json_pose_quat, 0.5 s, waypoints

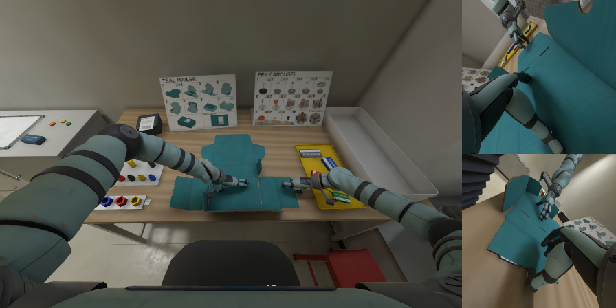R 397 -268 7, 7 25 -97, 25 93 25, 32, tips 12 8 92, 13 69 91, 5 37 62. L 405 -6 -3, 1 -2 -100, -19 98 -2, 81, tips 13 32 88, 17 -110 90, 3 -111 90. Base. Head 0 49. Camera 86 -2 664, 62 0 -78, 0 -100 0
{"right": {"position": [0.397, -0.268, 0.007], "rotation": [0.017, 0.130, 0.983, 0.127], "gripper": 0.032, "thumb": [0.012, 0.008, 0.092], "index": [0.013, 0.069, 0.091], "middle": [0.005, 0.037, 0.062]}, "left": {"position": [0.405, -0.006, -0.003], "rotation": [0.006, -0.095, 0.995, -0.011], "gripper": 0.081, "thumb": [0.013, 0.032, 0.088], "index": [0.017, -0.110, 0.090], "middle": [0.003, -0.111, 0.090]}, "base": [0.000, 0.000, 0.000], "head": [0.001, 0.860]}

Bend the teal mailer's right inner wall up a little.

{"right": {"position": [0.399, -0.248, 0.048], "rotation": [0.016, 0.131, 0.983, 0.129], "gripper": 0.018, "thumb": [0.014, 0.012, 0.090], "middle": [0.005, 0.037, 0.063]}, "left": {"position": [0.403, -0.003, -0.016], "rotation": [0.000, -0.095, 0.995, 0.002], "thumb": [0.011, 0.025, 0.094], "middle": [0.003, -0.089, 0.100]}}
